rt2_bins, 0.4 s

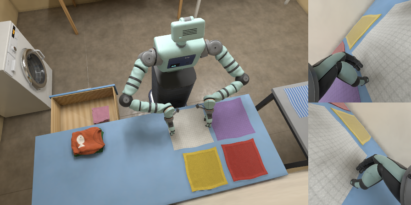R 486 -147 822, 0 -1 -100, 100 0 0, 29, tips 13 19 104, 17 60 105, 3 60 105. L 486 125 822, 0 0 -100, -100 0 0, 29, tips 12 -19 104, 18 -61 105, 4 -60 105. Base. Camera 846 -362 2147, -42 10 -90, 22 98 0

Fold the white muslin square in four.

0 128 128 122 128 128 128 164 128 128 128 128 128 128 128 128 128 128 129 122 128 128 128 162 128 128 128 128 128 128 128 128 128 128 128 128
